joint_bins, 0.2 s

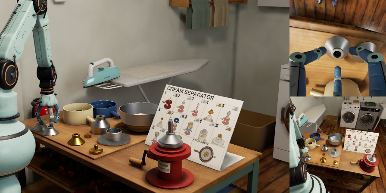R joints -29 36 128 -12 11 -29, 317 187 69, 1 1 -100, 34 94 1, 58, tips 0 -37 147, 32 19 147, -32 19 147. Torso joints 312. Base. Camera -715 -1511 721, 68 68 -26, 71 -71 0

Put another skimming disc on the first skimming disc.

128 135 126 123 124 133 85 128 130 128 126 127 128 130 127 128 128 128 128 128
